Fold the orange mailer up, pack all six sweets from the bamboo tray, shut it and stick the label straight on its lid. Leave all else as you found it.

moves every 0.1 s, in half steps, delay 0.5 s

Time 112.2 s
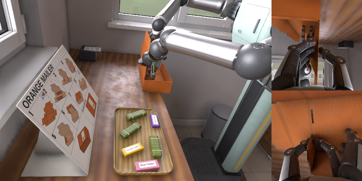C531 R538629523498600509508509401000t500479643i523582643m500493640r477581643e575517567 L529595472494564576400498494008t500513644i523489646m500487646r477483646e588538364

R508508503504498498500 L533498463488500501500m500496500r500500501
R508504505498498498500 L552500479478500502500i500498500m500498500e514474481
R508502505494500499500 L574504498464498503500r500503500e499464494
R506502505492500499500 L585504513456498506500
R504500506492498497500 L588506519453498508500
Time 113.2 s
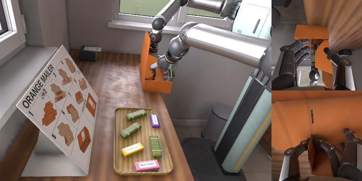C531 R539629523499600503509503400000t500479643i523579644m500493640r477579644e578517572 L549597456491584554400493494039t500529645i523472646m500472647r477471647e593528355

hold
hold
hold
Rt500518493i500499501m500480486r500499501
Rt500510499i500498501m500490494r500498501 L502500500
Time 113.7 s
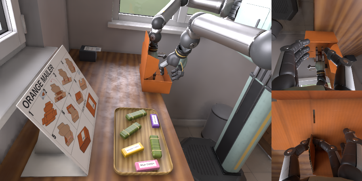C531 R539629523500600501509501400000t500479643i523579645m500493641r477579645e578517572 L555597457489590543401490494039t500529645i523472646m500472647r477471647e590526358

Rt500489506i500497501m500520509r500497501
Rt500462507i500496501m500552512r500496501
R502502502t500451502i500497501m500575506r500497501
Rt500455499
Rt500470494m500549497
Rm500526495
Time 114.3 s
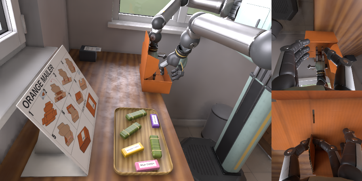C531 R539629523500600501509501400000t500478645i523577645m500495642r477577645e578517572 L555597457489590543401490494039t500529645i523472646m500472647r477471647e590527358

Rm500521492
Rt500495498m500517493
Rt500498499i500499500m500511495r500499500 L504498502t500501500i500499500m500499500
R507488507498502502500t500503499i500495500m500494501r500495500 L517506529488496497500t500505500i500495500m500495500r500496500
R512474517495504506500t500507500i500492500m500485503r500492500 L534516569473488492500t500508500i500492500m500492500r500493500
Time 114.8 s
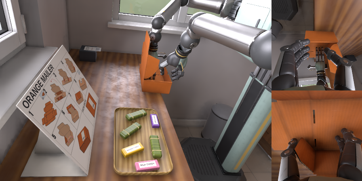C531 R539629523500600501509501400121t500429647i523574646m500568649r477574646e578517573 L554598457489590543401490494039t500529645i523472646m500472647r477471647e590527358

R512462525493504509500t500510500i500490500m500482503r500490500 L531520600467472489500t500511500i500489500m500489500r500490500e405460661
R516452527491502509500t500510500i500489500m500485502r500489500 L513520609469454487500t500510500i500490500m500490500r500490500
R520438518493498511500t500509500i500489500m500487501r500489500 L492518597473444488500e447428681
R521428508499492510500t500507500i500489500m500488500r500489500 L480518574481442488500e475430655
R523428506503480512500t500505500i500489500m500489500r500489500 L460514544487440489500e491460609
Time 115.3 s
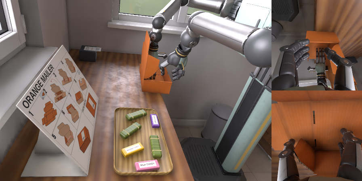C531 R540627524498600499507500400126t500429645i523569647m500574645r477569647e580516576 L558599463490593534401492491046t500532645i523469646m500469647r477469647e582525369

R525442508505464512500t500505500i500495500m500491500r500495500 L445518517495442488500e498492566
R525462516509450511500t500507499i500495500m500496500r500495500 L436524505499444490500e500498548
R526482522511442509500t500508499m500497500 L438532501499448492500e499514540
R524492524511438509500t500504500i500496500m500497500r500496500 L452544502500460496500
R524498524511436509500t500498500i500499500m500500499r500499500e528498524 L478562500500480498500
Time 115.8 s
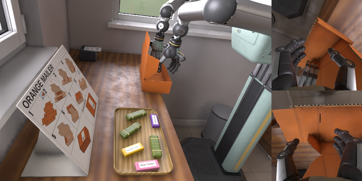C531 R544610530488599495514496401096t500440646i523553647m500553647r477553647e590508589 L554605486492599507416497445065t500542645i523459646m500459647r477459647e570511411

R526500524513436509500t500499500m500499500e530496525 L494572499502492500500
R526498522513436511500t500504500e535506529 L502570498
R526498522513434509500t500511500i500495500m500495500r500495500e537524533 L504556498
R526498524513434509500t500502500i500499500m500500501r500499500 L502538498
R526500526511434509500t500501500i500501500m500501500r500501500 L502524498
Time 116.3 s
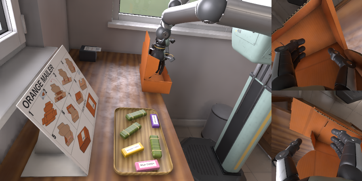C531 R551605536481598495563508423083t500447645i523548647m500548647r477548647e599504597 L540616487497600503445501417065t500542645i523459646m500459647r477459647e569516421

R526500524511436509500i500502500r500502500 L502522498
R515500515509456507500 L502524496
Lt500500501
Li500499502
R498500498
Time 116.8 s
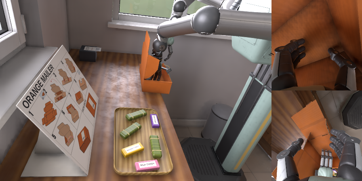C531 R557605543476597492595522476079t500451645i523546647m500547647r477546647e611508607 L540629487496600504446502416065t500542644i523459646m500459647r477459647e569524423

Li500499502
R500528500502496500500
R500568500502490500500e488536497 Lt500501502
R494586501502490500500e479546494 Li500499502
R484580501504492500500e475534488
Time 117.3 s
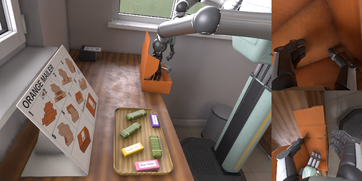C531 R559605545474596490597525495081t500450645i523548647m500548647r477548647e615510609 L540629487496600504446501416066t500542644i523459646m500459647r477459647e570525424

R466552499502494498500e462518479 Li500499502
R447520494502496496500e460500473 Lt500502501
R438498481499496494500 Li500499502
R443492465501494492500
R461492445501488492500
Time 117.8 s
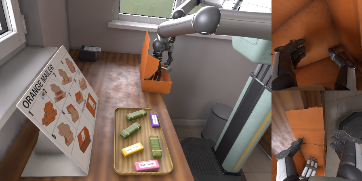C531 R558622545475596491597525502081t500450645i523548647m500548647r477548647e611517607 L540629487496600503446501416066t500542645i523459646m500459647r477459647e570525424

R482496429501484492500
R492498428499482492500r500498500
R494498434499480494500 Li500498502
R495498438498480496500t500500499
R492500436496480496500e466496457
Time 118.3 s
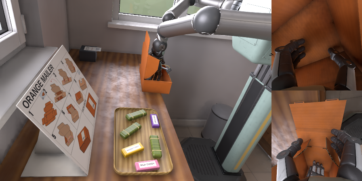C531 R544624538482598490598519509081t500450645i523548647m500548647r477549647e596517596 L540629487497600503446501416066t500542645i523459646m500459647r477459647e570525424

R496500454500486498500e475494468 Lt500502500
R498498480504496500500
R504498496502500502500 Lt500503500
R508498501500500504500
R508502505500500504500t500499500r500501500
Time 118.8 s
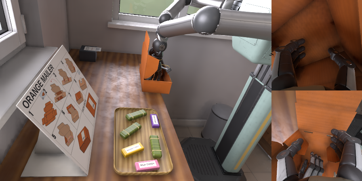C531 R543624521490599486595514527079t500451645i523548647m500548647r477547647e586516585 L540629487497600504446501416066t500542645i523460647m500459647r477459647e570525424

R505502510500502504500
R505502536498512504500 Lt500503501i500497501
R508500568494526503500t500499500r500502500
R511498585490538501500
R516498587488544499500
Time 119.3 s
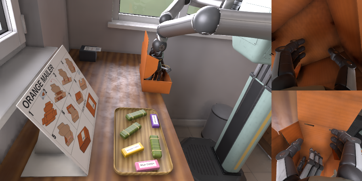C531 R544624519488598487594515530080t500451645i523548647m500548647r477547647e585516584 L540629487497600504446502416066t500542645i523460647m500459647r477459647e570525424

R519496577484552495500
R521494560481558492500r500499500e567506550
R522496548481558486500e553504536 Lt500503501
R524498544478558482500e553508534 Li500496502
R525500538478558480500e549510528
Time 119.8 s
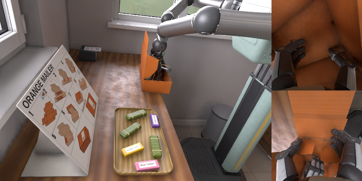C531 R546624537483597485598518502080t500450645i523548647m500548647r477548647e599518599 L540629487497600504446501416066t500543645i523460646m500459647r477459647e570525424

R527500538476560478500
R527500536476558476500
R525500536476558476500
R527502534476558476500 Li500495501
R527502534478556478500
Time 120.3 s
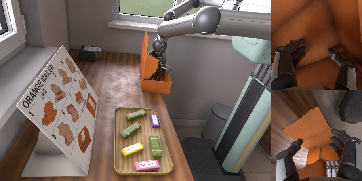C531 R552623551486596475585499448080t500450645i523548647m500548647r477548647e615520610 L540629487497600504446501416066t500542645i523460646m500459647r477459647e570525424

R518500525485540485500
R507500509493516493500
hold
hold
Lt500504501
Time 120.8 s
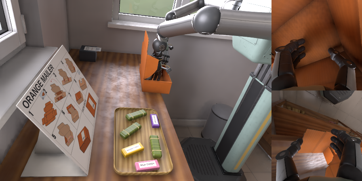C531 R560623560489591461542469415081t500450645i523548647m500548647r477548647e629523616 L540629487497600504446501416066t500542645i523460646m500459647r477459647e570525424

hold
Li500495502
R500500500
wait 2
R498528496492510495500
R493554493485518491500
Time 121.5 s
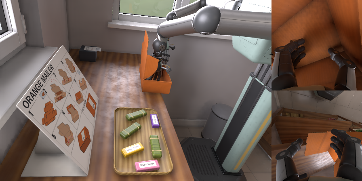C531 R561623562489591459535465413081t500450645i523548647m500548647r477548647e631524616 L540629487497600504446501416066t500542645i523459646m500459647r477459647e570525424

R496546478489514491500
R499516464494508497500 Lt500505501
R501486468 Li500494502
R502466480500500502500
R503454488503492506500 Li500494501
R505452488505486512500
R509456483508478519500t500502501 Li500493501
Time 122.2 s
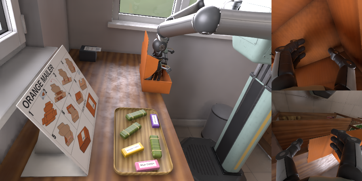C531 R560631559490588453524457413081t500450645i523548647m500548647r477548647e627527615 L540629487497600504446501416066t500542645i523460647m500459647r477459647e570525424

R512464479510470525500
R516472477515464529500 Lt500505500
R518480478517462531500t500503500
R516486479519460531500t500503500
R516488477521458530500
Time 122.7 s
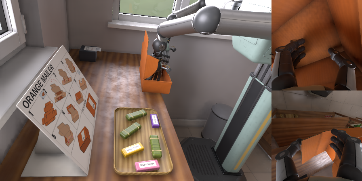C531 R561621554487588454532460414082t500449644i523548647m500548647r477548647e632524617 L540629487497600504446501416066t500543645i523460647m500459647r477459647e570525424

R514492477523458530500t500503500
R514496475525458530500t500503500 Li500492502
R512498475527460530500
R510498475529462530500 Lt500505501
R509498469530464527500
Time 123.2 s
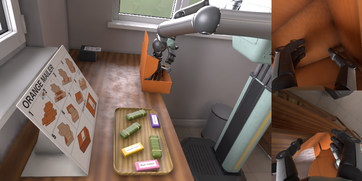C531 R565615549476589461568487428081t500449645i523548647m500548647r477548647e639524618 L540629487497600504446502416066t500543645i523460646m500459647r477459647e570525424

R507500461530472524500e453494488
R501500446530484518500 Li500492501
R494498434527496512500
R484502435523502508500
R469502448518502504500t500500501 Li500491501
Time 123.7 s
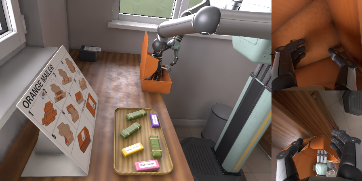C531 R569614543463589472588524459079t500451645i523548647m500548647r477548647e638524618 L540629487497600504446502416066t500543645i523459647m500459647r477459647e570525424

R457500470514496503500
R451498486510492501500
R459498489510486503500t500499500
R471498484514478505500 Lt500506501
R483500471514476497500
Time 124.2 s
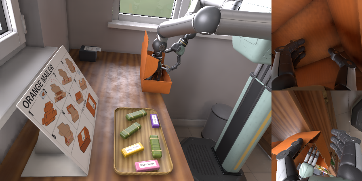C531 R567614529454588489587543476079t500452645i523548647m500548647r477548647e606521604 L540629487497600504446502416066t500542645i523459646m500459647r477459647e570525424

R487504461511478489500t500498499e456484458
R488510457508484479500t500497500 Li500491502
R493514464506488471500t500498500
R508510479506480471500
R526506498508468477500
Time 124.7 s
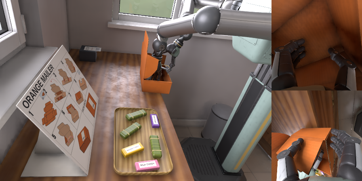C531 R557614525452588494588547493078t500453645i523548647m500548647r477548647e596519597 L540629487497600504446501416066t500542645i523459646m500459647r477459647e570525424

R535504511509456483500t500502500
R536502519509446487500
R526502526507438489500t500504500e531492531
R514502527505432492500t500505500e533490533
R502502524502428496500
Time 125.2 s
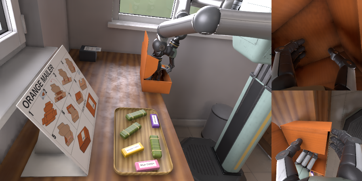C531 R557616518471596493595529513083t500447645i523548647m500549647r477548647e589516589 L539629487497600504446501416065t500542645i523459647m500459647r477459647e570525424

R490502519500428500500t500505500
R481504518498428502500
R477504514498434502500t500504500
R485504509498458500500
R494502503500484500500
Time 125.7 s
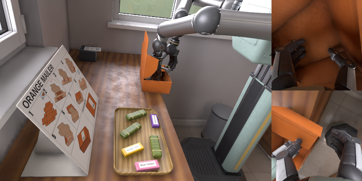C531 R564616524485598487575520563083t500448645i523548647m500549647r477548647e597515597 L539629487497600504446502416066t500542645i523459647m500459647r477459647e570525424

hold
R500500498
R498500498500498500500i500498500m500498500r500498500 Li500491501
R484502497501480506500t500505500i500495500m500495500r500495500
R472504496501460510500t500508500i500492500m500492500r500492500e487494487
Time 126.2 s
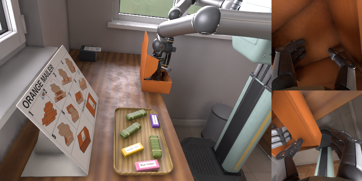C531 R560617527492597479532523592080t500451645i523548647m500549647r477548647e600515600 L540629487497600504446502416066t500542645i523459647m500459647r477459647e570525424

R465502495501450512500t500510500i500489500m500489500r500489500e485492485
R465502493501452514500t500509501i500488500m500488500r500488500e487492489
R471504490503472516500t500510501i500488500m500488500r500488500e489500491
R477508492504492518500t500512500i500488500m500488500r500488500e496506496
R477510492504500520500t500512500i500489500m500488500r500489500
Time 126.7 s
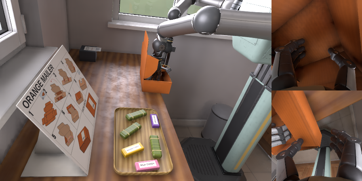C531 R558617527492597478521523595075t500453644i523546647m500546647r477545647e599515599 L540629487497600504446501416066t500542645i523459647m500459647r477459647e570525424

R477510492506502520500t500499500i500495500m500495500r500495500
R475512490508504521500i500495500m500495500r500496500
R473514490508506523500t500505499i500499499m500499499r500498499
R471516488508504523500
R471516490508504523500t500509499
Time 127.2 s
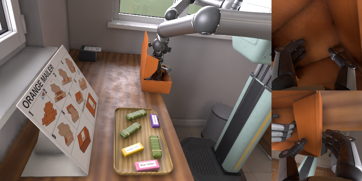C531 R550618525484596476491522597049t500463645i523529647m500530647r477529647e598515598 L540629487497600504446501416066t500542645i523459647m500459647r477459647e570525424

R471514492510506525500i500497500m500498500r500498500
R474514496510508525500
R474514498510508523500t500504500i500496500m500497500r500497500
R474516500512508523500t500505499i500495499m500496499r500496499
R478514502512508521500t500506499i500495499m500495499r500495499
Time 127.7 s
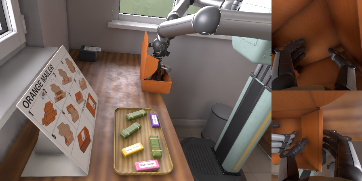C531 R543621523465592483489514598041t500466645i523525646m500525646r477524646e594518595 L540629487497600504446501416066t500542645i523459646m500459647r477459647e570525424

R480514502510508517500t500507499i500494499
R482512502507508515500t500507499i500494499m500496500r500496500
R484510497507506513500t500508499i500494499m500496500r500496500
R492506497505504508500t500508499i500494499m500496500r500495499
R496504496502502504500t500508499i500493499m500495499r500494499
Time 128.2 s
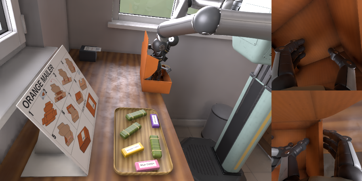C531 R536624523445583495493502600035t500470644i523522646m500522646r477522646e589522590 L540629487497600504446501416066t500542645i523459646m500459647r477459647e570525424

Rt500508498i500495499m500494498
R498500496t500506499m500495499
R498500496i500492498m500494498r500494498
R496502500t500509497i500490497m500492498r500491497 Li500490501
R494502503t500511497i500489497m500491498
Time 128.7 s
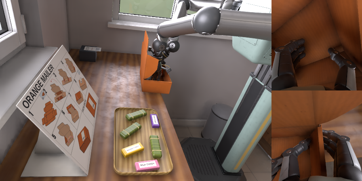C531 R532626524436577502499496600024t500477643i523518646m500518646r477518646e586525586 L540629487497600504446501416066t500542645i523459646m500459647r477459647e570525424

R494502505t500512496
R494502504t500513496r500492498
R497502506t500515495
R495502506m500493497e506506505
R495500506t500517494i500491497m500492497r500492497e509510507
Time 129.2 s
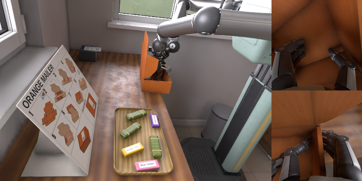C531 R532626524435576503499496600020t500478644i523516645m500516645r477515645e587525586 L539629487497600504446501416066t500542645i523459646m500459647r477459647e570525424

Re509512507
R495500506t500519493i500491497r500492497 Li500491501
hold
Rt500521492i500491497m500492497r500491497
hold
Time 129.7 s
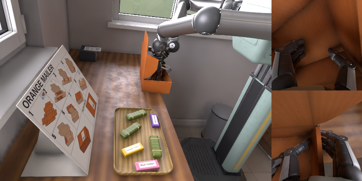C531 R532626525436577502498496600019t500477644i523514645m500514645r477513645e588526588 L539629487496600504446501416065t500542645i523459646m500459647r477459647e570525424

R497500506500500500500t500522491i500490496m500491496r500491496 Lt500507500
R497498508494496501500
R497496510488490499500t500524490i500490496m500490496r500490496
R497492510484486499500t500524490i500489496m500489496r500489496
R497488508482484500500t500523490i500490497
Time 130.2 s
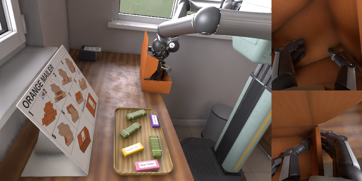C531 R532626525436577502498496600019t500477644i523514645m500514645r477513645e589527589 L539629487496600504446501416065t500542645i523459646m500459647r477459647e570525424

R498482504482484500500t500521491i500491498m500491497r500491497
R498482502482486502500i500491498m500491497r500490497
R498484500488492501500t500518492m500490496 Lt500506501i500491502
Rt500519491i500490497m500490496r500490496
R498488498498498502500t500521490m500490496r500490496
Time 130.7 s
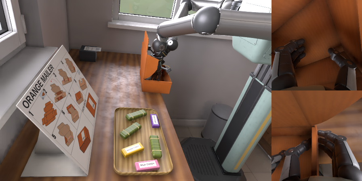C531 R532626526437577487489507599005t500486642i523508643m500508643r477508644e597526597 L539629487497600504446502416066t500542644i523459646m500459647r477459647e570525424

R498488498 L504526496
Rm500490496r500489496
R498492498t500519491i500492497m500491496r500490496
R500496498504506502500t500514494i500497499m500494498r500494498 Lt500505501
R500502496512512505500t500510496i500499500m500496499r500496499
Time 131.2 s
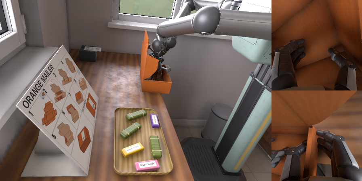C531 R531625527438575478483515597005t500485643i523507645m500507644r477507644e602526602 L539629487498600505446502416066t500543644i523459646m500459647r477459647e569525423

R499504494515514507500t500507497i500501500m500498499r500498499 Li500490503
R499506494514514505500t500504498i500501500m500498499r500499499
R502508496516514505500t500502500i500502501m500499500r500499500 L506524495500502502500
R502510496515514507500t500501500i500499500m500499500r500499500
R500514496509508511500 Lt500504501i500490501
R500514498503502514500t500501500m500498499r500497499
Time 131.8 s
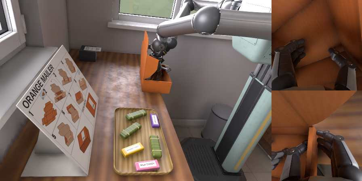C531 R531626526435575486488508599005t500484644i523508646m500507645r477507645e598527598 L539629487497600504446502416066t500543645i523459646m500459647r477459647e570525424

R500516498501500514500t500500501i500499500m500499500r500498500 Lt500503501
R498520500501500516500i500501500r500499500
R498522500m500501501r500500501
Rt500500499
Rt500499499
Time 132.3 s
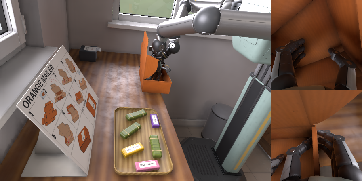C531 R530626526428569500498498600007t500484644i523509646m500509645r477509646e592529592 L539629487497600504446502416066t500543645i523459647m500459647r477459647e570525424

hold
Rt500499500m500501500r500500499
R502520498t500497501i500504501m500505501r500504500 L506526497
R502514498506496501500t500492501i500512501m500512501r500511500 Li500491501
R504506496506496497500t500488500i500517500m500516500r500517500 Li500491500
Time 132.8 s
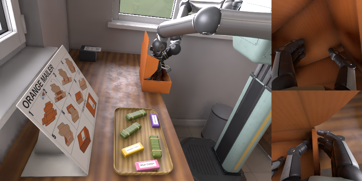C531 R530625526425566499499500600009t500484645i523510646m500510646r477510647e593529593 L539629487497600504446502416066t500543645i523459647m500459647r477459647e570525424

R505494494501498494500m500514500r500515500
R514478495499496486500t500493500i500509500
R520464500496494478500
R528452504497496470500i500502500 Li500492501
R535444507497498464500
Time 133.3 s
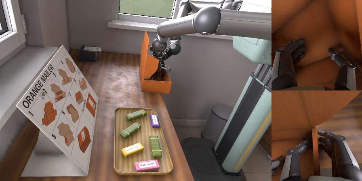C531 R530625526427568500498498600020t500479645i523516647m500516647r477515647e593529593 L539629487497600504446502416066t500542645i523458647m500459647r477459647e570525424

R535440511490508459500
R534442517484518455500
R522450526476530456500 Lt500503500i500492502
R509466533470538456500
R497478538468544457500 Li500493502
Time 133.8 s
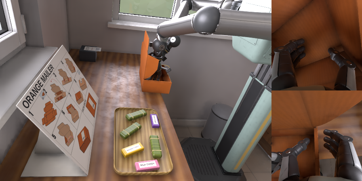C531 R535617526442581495493501600039t500471645i523528647m500528647r477528647e595521596 L539629487496600503446501416066t500543645i523458646m500459647r477459647e570525424

R491482541466550459500e517498513
R487484539467552461500e515502513
R487486541467552461500e513508511
R487488541467550461500e509508507
R485486539465550461500e506514505 Lt500502501
